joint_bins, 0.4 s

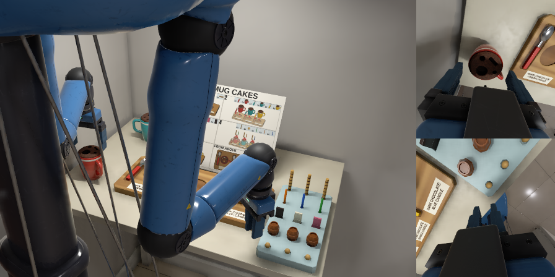R joints 4 -19 115 0 -95 25, 321 -236 87, 2 -1 -100, -50 -87 0, 22. L joints 35 -10 115 0 -105 -15, 319 380 127, 0 0 -100, 34 -94 0, 94. Torso joints 845. Base. Camera -432 -582 843, 72 47 -51, 56 -83 3

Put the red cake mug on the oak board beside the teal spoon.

128 128 128 128 128 128 60 128 127 111 128 146 128 253 128 128 128 128
